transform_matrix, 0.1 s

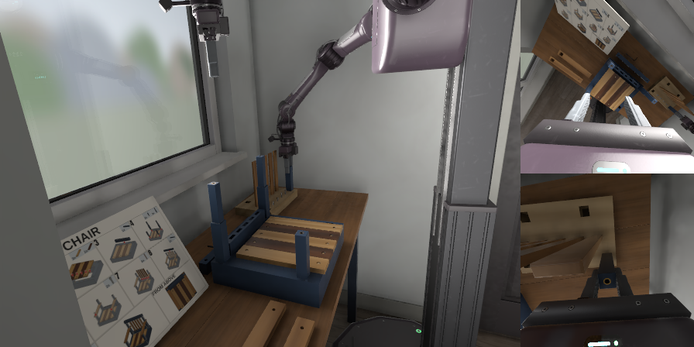R 476 -437 141, 0 0 -100, -20 -98 0, 28. L 503 237 578, 0 -1 -100, 43 -90 0, 63. Base. Camera 190 931 546, 29 -91 -29, -96 -28 -7
right matrix: 0.980 -0.201 0.001 0.476 -0.201 -0.980 -0.002 -0.437 0.002 0.001 -1.000 0.141; gripper: 0.028
left matrix: 0.903 0.431 -0.001 0.503 0.431 -0.903 -0.005 0.237 -0.003 0.004 -1.000 0.578; gripper: 0.063
base: 0.000 0.000 0.000

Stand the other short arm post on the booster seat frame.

right matrix: 0.980 -0.201 0.001 0.477 -0.201 -0.980 -0.001 -0.437 0.002 0.001 -1.000 0.150; gripper: 0.000
left matrix: 0.903 0.431 -0.001 0.503 0.431 -0.903 -0.006 0.237 -0.003 0.005 -1.000 0.578
